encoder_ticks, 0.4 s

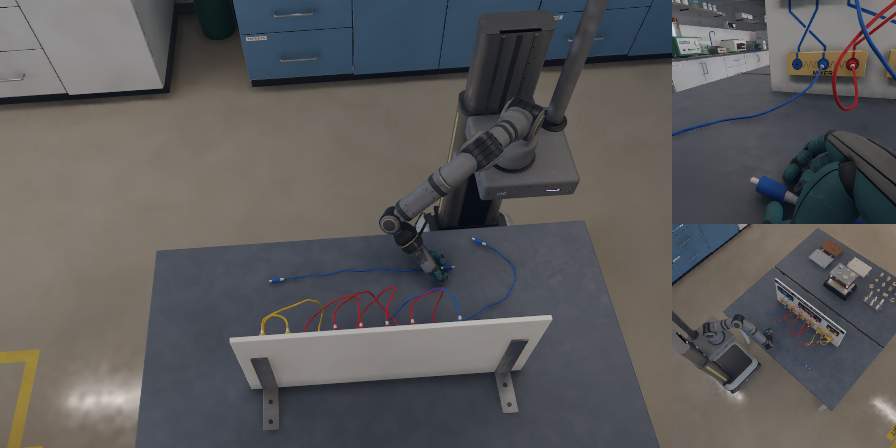R joints 38 62 -28 84 80 87 -86, 404 -242 1, -1 73 -68, 100 2 0, 14, tips 14 21 91, 14 58 92, 5 37 63. Torso joints 571. Base. Camera 1235 -551 1574, -54 0 -84, 6 100 -3
2478,2758,1728,3002,2962,3035,1074,14,14,21,91,14,58,92,5,37,63,571,0,0,2048

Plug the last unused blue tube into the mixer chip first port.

2478,2759,1728,3003,2963,3034,1073,6,14,26,91,14,53,92,5,37,62,571,0,0,2048
